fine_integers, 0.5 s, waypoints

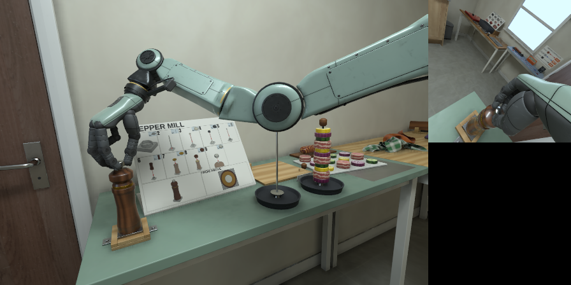R 811 134 200, 1 0 -100, 42 91 0, 12, tips 19 40 148, 32 69 149, 7 73 149, -13 51 67. Base. Camera 404 488 325, 40 -90 -19, -92 -39 -6
81126,13388,20010,6745,30613,39,1230,1889,3977,14761,3247,6890,14942,653,7344,14946,-1337,5087,6718,0,0,0

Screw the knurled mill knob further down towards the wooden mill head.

81126,13388,19210,13703,28319,36,0,2356,7060,13519,2811,5310,14310,674,5742,14232,-1335,5091,6710,39,1,-1
